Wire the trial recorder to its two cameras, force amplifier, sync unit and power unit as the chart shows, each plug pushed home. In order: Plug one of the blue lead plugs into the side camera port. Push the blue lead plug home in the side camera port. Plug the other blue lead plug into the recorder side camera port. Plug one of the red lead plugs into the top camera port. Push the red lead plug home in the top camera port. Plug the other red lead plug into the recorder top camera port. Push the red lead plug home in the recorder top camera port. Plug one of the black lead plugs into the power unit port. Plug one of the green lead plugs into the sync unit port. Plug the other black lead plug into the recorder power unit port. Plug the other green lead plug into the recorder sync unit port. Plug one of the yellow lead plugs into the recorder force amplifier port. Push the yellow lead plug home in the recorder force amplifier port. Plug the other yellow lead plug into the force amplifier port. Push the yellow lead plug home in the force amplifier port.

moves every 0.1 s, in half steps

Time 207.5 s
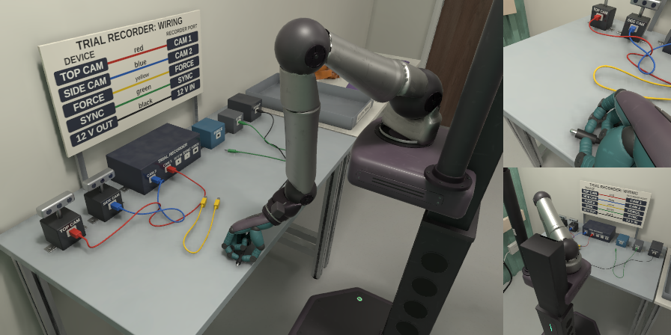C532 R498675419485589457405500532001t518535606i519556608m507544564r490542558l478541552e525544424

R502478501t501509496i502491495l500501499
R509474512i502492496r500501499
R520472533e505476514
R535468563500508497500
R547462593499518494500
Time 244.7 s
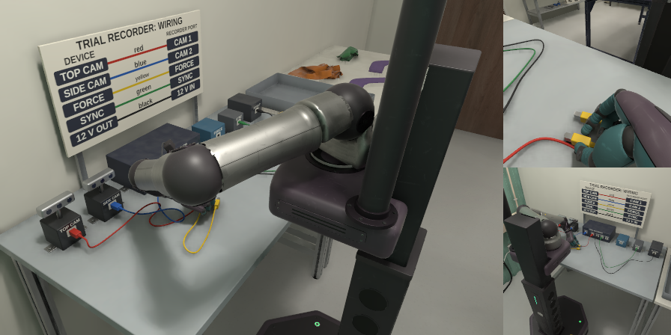C532 R470670473505580559599505486004t516532623i516559624m506543572r490540565l479539558e479585379

R503506502t499497501i499505501m500500502r500500501l500500501
Rt499502501i500499501
Rt500501500
Rt501509498i501491498m500500498r500501498l500500498
Rt502517495i503483494m500500497r500500497
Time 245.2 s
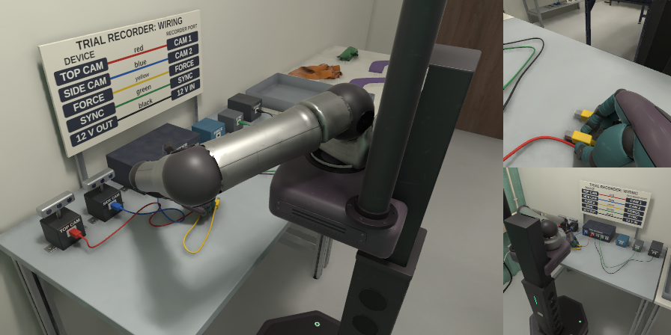C532 R470671473504581559599505486002t515534623i516559625m506543574r490540565l479539559e479585380

Rt502517494i503483493m500500497l501500497
Rm500500497r500500497l501501497
Rm500500497r500500497
Rt501516495m500500497l500500498
Rm500500497r500500497l500500498
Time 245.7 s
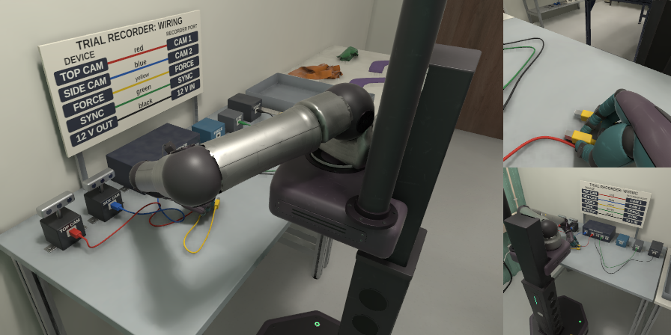C532 R470671473504581559599505486000t515535623i516558625m507544569r490540561l479540555e479585380

hold
Rm500500497r500501497l500501498
hold
Rt502516494m500500497l500501498
Rr499501499
hold
Rm500501498r499501499l500501499
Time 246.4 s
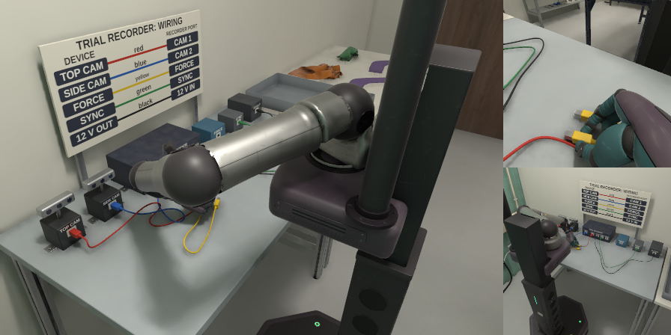C532 R470671473504581559599505486000t515536624i516558625m507544563r490542556l478542551e479585380

hold
hold
R508478503499494507500
R511456509497490513500e515460474
R514440518496482522500
R516438525494476531500
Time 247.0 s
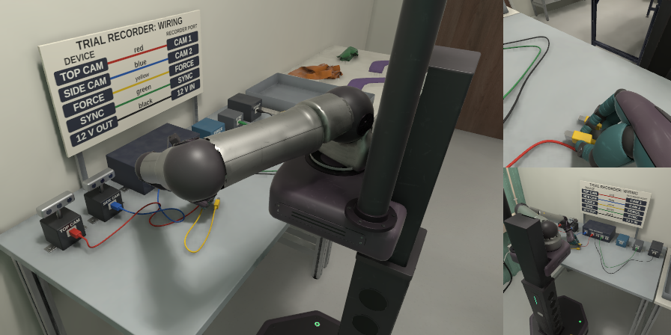C532 R471666474498581558599510490001t515536624i516558625m507545563r490542556l478542551e481580377

R514444534493470535500
R515452540492468537500
R515460545490468538500
R516466548488470539500
R515472550486470540500e474358594
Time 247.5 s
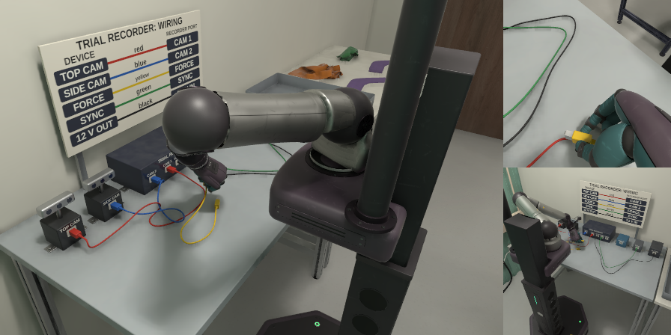C532 R472657482463580547592537509001t515536624i516558625m507545563r490542556l478542551e482561379

R515474550486470537500e474342637
R513480545488474531500
R512484540490480525500
R507488531493482522500e515378672
R508488529492484519500e530394673
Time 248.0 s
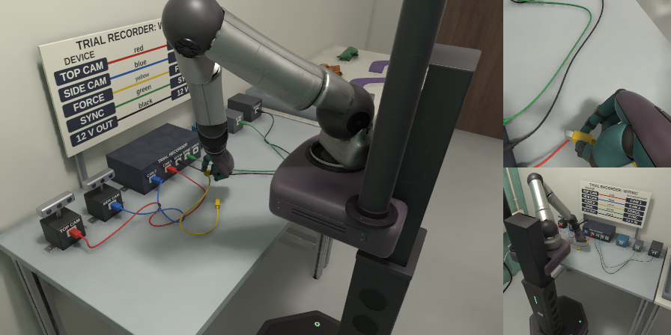C532 R472654489441573534581556519001t515536624i516558625m507545563r490542556l478542551e479532409

R513488535488484521500e518442623
R514488547483480525500e494494576
R510488556481474531500e476530557
R502488562480470535500e471538576
R501490567478470538500e479534608
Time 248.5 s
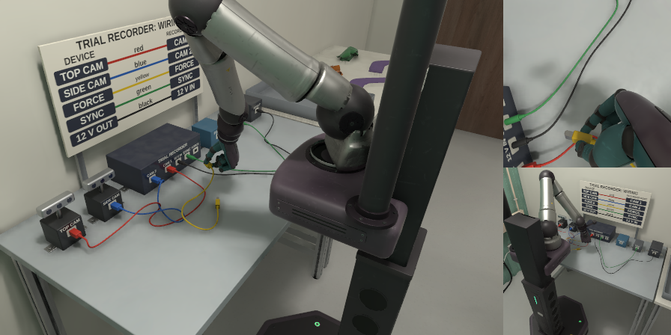C532 R473652498425564516566572522001t515536624i516558625m507545563r490542556l478542551e478528428

R503494568476470537500e490530632
R505498568473472535500e504532648
R504500566471472533500e513534649
R504504566467474533500e521540648
R503506568465474531500
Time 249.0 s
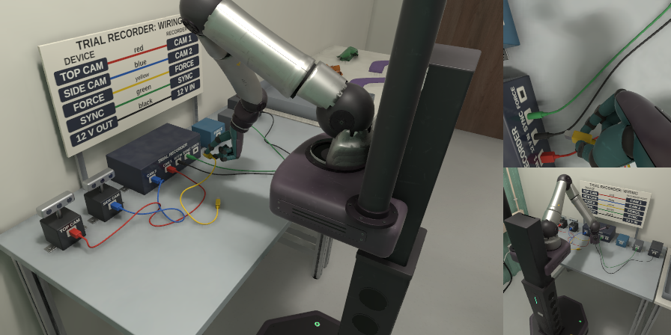C532 R472651510412546490544588517001t515536624i516558625m507545563r490542556l478542551e478535454

R503510568464476530500
R501514570465476528500
R497520572463476527500
R495526572462476526500
R489536573463478522500e549602612
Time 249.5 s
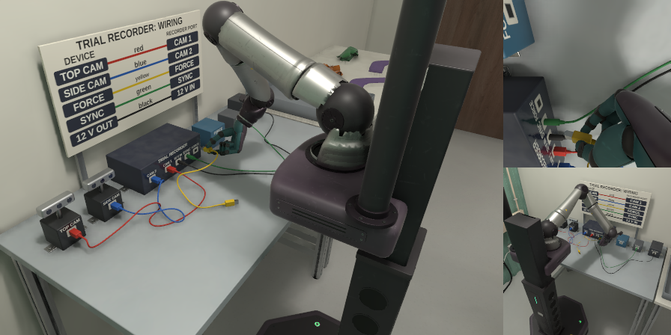C532 R471654523409524467525597499001t515536624i516558625m507545563r490542556l478542551e486547481

R486546570467482520500e548612598
R481552556476486514500e537602572
R481550541
R486536525
R491520511499500502500
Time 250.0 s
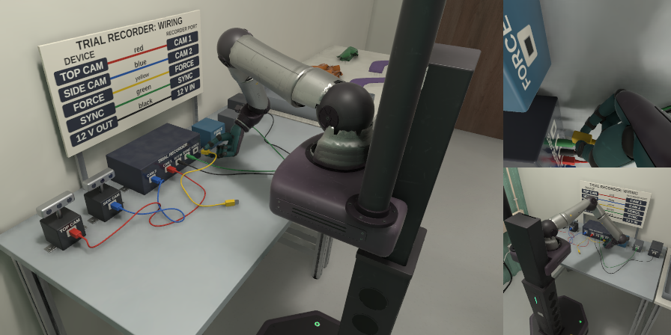C532 R468662532410512457518598488001t515536624i516558625m507545563r490542556l478542551e493565495

hold
Rt503516494r500501500
hold
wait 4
R500498497
hold
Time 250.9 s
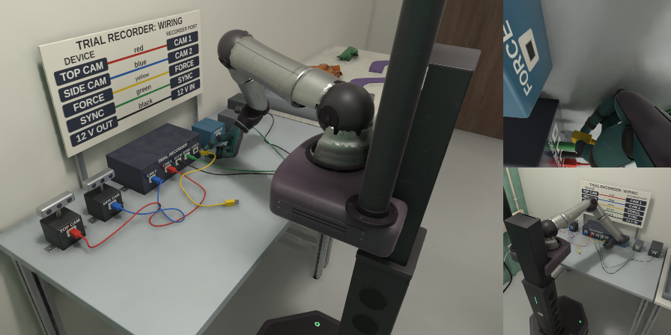C532 R468663533410512458518598488001t515536624i516558625m507545563r490543556l478542551e493566495

hold
R497500500499504504500
R493500505499506507500
R489500507
R488500509
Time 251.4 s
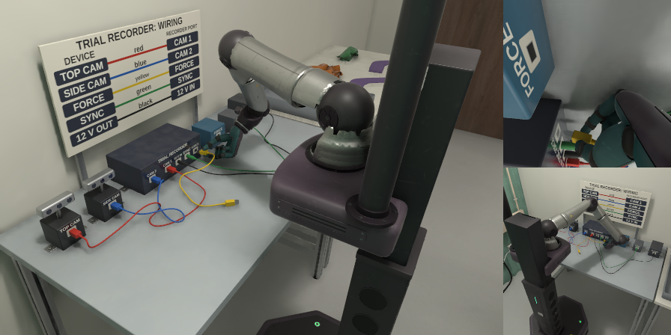C532 R467663533409510459516598487001t515536624i516558625m507545563r490543556l478542551e494566496

R488500506
R492498504
R493498502
R495498503
R492498504
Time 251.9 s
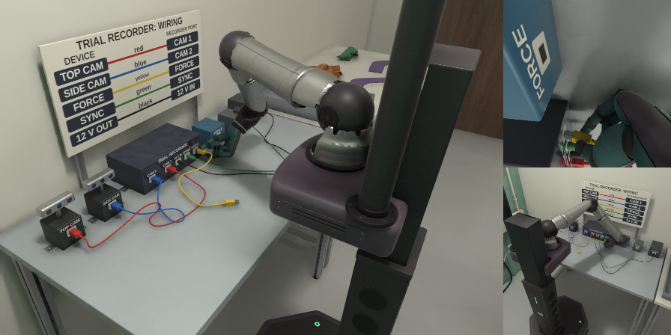C532 R465663534409509460515598487001t515536624i516558625m507545563r490543556l478542551e494567496

R492498504
R493498502
hold
hold
hold
R493498502498500499500t504519492i503481492
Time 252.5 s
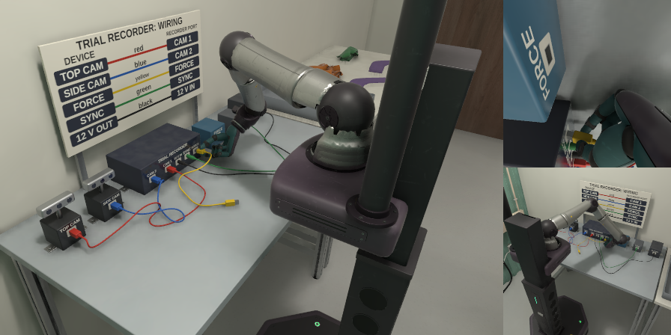C532 R464663535409509460515598487000t515536623i516558625m507545563r490543556l478542551e494567496

R492498504497500498500t505526488i505475488
R489498504495500496500t505527488i505473487
R489498504494500495500
R488498503494500495500
R488496503495500496500t506527488
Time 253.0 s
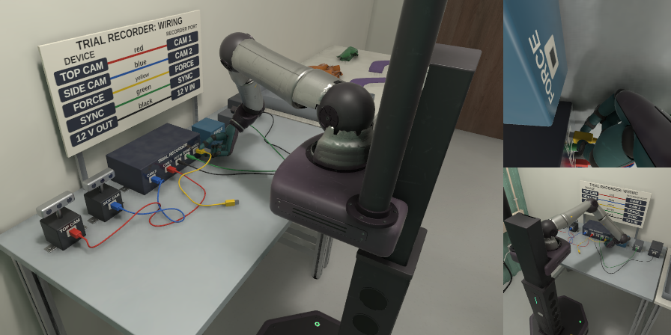C532 R463663536409510460518597484000t513537623i517559625m507545563r490543556l478542551e494568496

R488496503497500498500t507526488i505472486
R490496503
hold
hold
R496498499t509525489i506473487
R498498499t507519493i504479492
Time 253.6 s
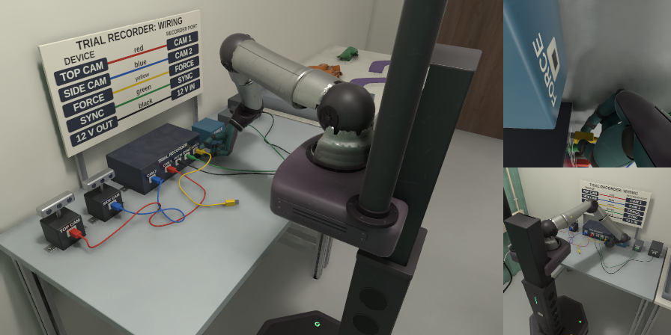C532 R463663536409511459519596482000t513538623i516559625m507545562r490543556l478542551e494568496

Rt502507498i501493498
R498498499t500499500i500501500
Rt500496500i498503500
Rt500494500i499504499
Rt502491501i499505500m500499505r500499502l500498504
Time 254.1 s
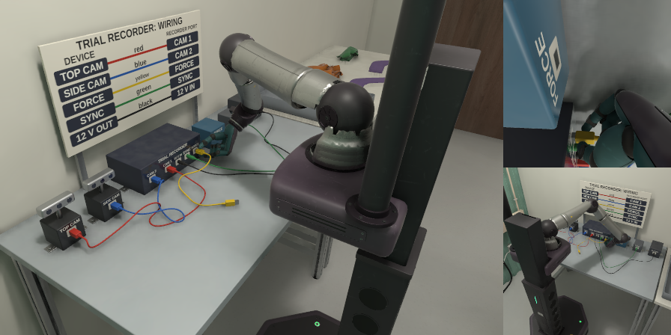C532 R462663536409511459519597482005t512534623i515564625m507545563r490543556l478542551e494568497

Rm500499504r500498506l500499503
Rt502495501i500502500m500499508r500499504l501498506
R502498497503500500500m500500504r500499503l501499503
R505498494515498494500i500499500r500500502
R510496490527494488500m499500502l500500502e466470463
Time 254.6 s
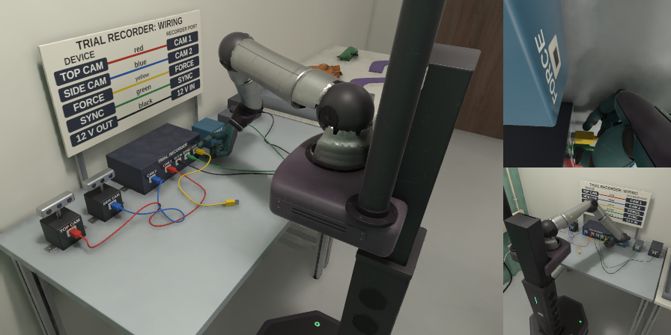C532 R463663536409513460520597486012t514528624i515567625m507543570r490541562l479540556e494567496

R514496485539492482500r500500502e454460449
R515496484545492482500m500500502r500500502e450454438
R515496484546492480500m500500502r500500502l500500502e451454433
R515494484546492480500m500500502r500500502e453458433
R515494481546492480500m500500502e454460429
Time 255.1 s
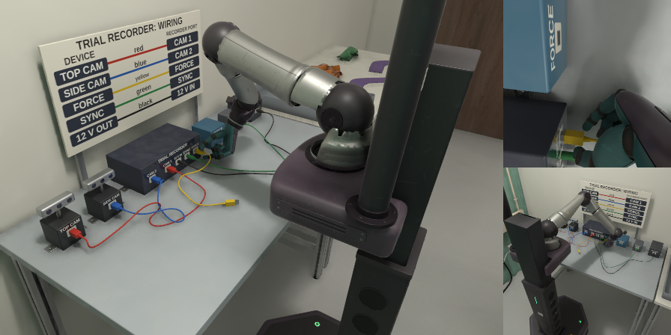C532 R465664533415536462532593516012t514527624i515567626m506543573r490541565l478540559e485559485

R515496481547490479500m500501502l501499501
R510496485547490479500r500499501
R506494489547490479500
R502492494546492480500
R501492496546492480500e463486420
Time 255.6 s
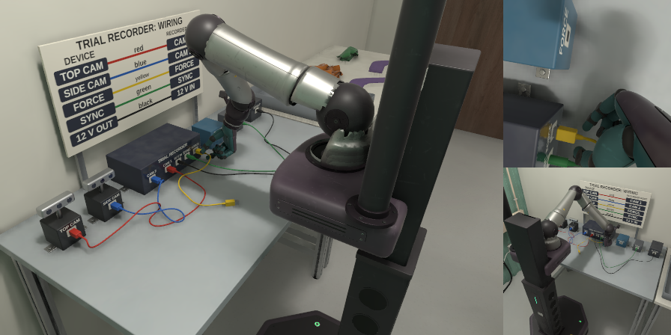C532 R467664531423558471542579545013t514527624i515567626m506544574r490540566l479539560e477553471

R499494494546492480500e463492418
R498494493546492480500
R499494494548492481500
R499494494548492481500
R499496494546492480500e464528403
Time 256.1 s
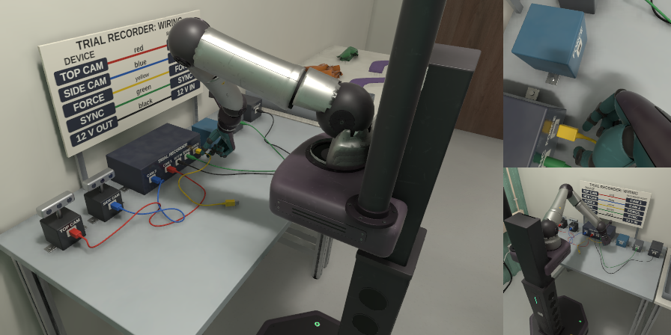C532 R467663531433573488547554569013t514527624i515567626m506544574r490540566l479539560e471552455

R499496494544492479500
R501496496534494486500
hold
hold
Rt501504501i501494500
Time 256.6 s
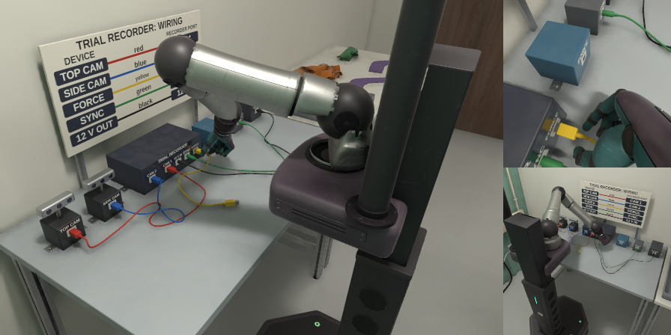C532 R467663531439579500548538579012t514527624i515567626m506544574r490540566l479539560e466558442

hold
Ri500494500
Rt500506500i500494500
Rt500506500i500494500
Rt500506500i501493500
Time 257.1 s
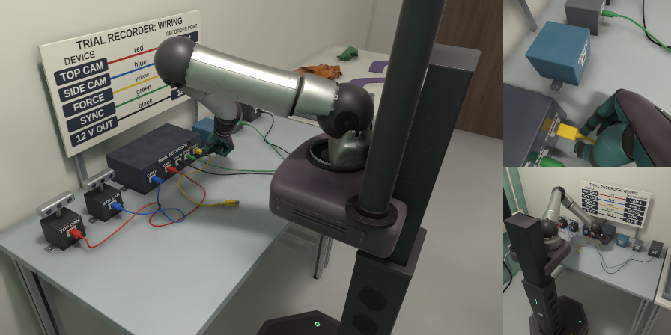C532 R467663531439579500549537579000t515535625i516557626m506544574r490540566l479539560e466558442

Rt500506500i501493500
Rt500506499i501496499
R500500500t500502499i501496499
R496498502t501514495i502485495m500500498r500500499l500501499
R491494505t502525490i504475489m500500497r500500497l501500497
